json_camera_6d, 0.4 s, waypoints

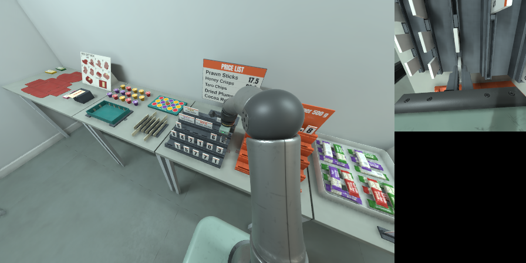R 152 40 759, 0 68 73, 42 -66 62, 5. Base. Camera 684, 0 -68 -73
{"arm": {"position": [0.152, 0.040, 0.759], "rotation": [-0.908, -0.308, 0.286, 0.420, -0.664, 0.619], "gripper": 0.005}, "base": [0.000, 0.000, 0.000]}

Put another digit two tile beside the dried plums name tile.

{"arm": {"position": [0.170, 0.014, 0.728], "rotation": [-0.908, -0.308, 0.284, 0.419, -0.664, 0.619], "gripper": 0.000}, "base": [0.000, 0.000, 0.000]}
